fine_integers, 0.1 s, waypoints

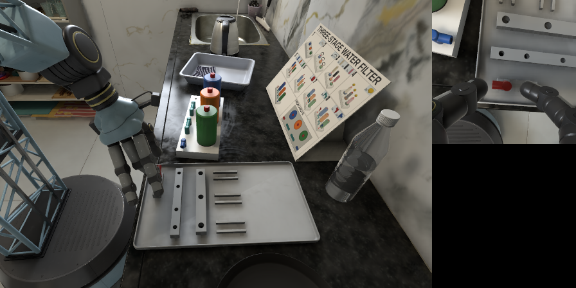R 518 -209 81, 41 -8 -91, 0 -100 9, 39, tips 0 -32 176, 30 122 159, 0 30 178, -30 123 159. Base. Camera 618 -618 516, 9 72 -69, 99 -10 3
51839,-20886,8122,29869,270,6427,3943,0,-3241,17559,3034,12210,15933,0,3032,17800,-3034,12268,15886,0,0,0

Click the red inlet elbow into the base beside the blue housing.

51786,-20957,7656,29684,-304,6483,3942,0,-3248,17554,3034,12526,15626,0,3036,17794,-3034,12488,15680,29,0,1
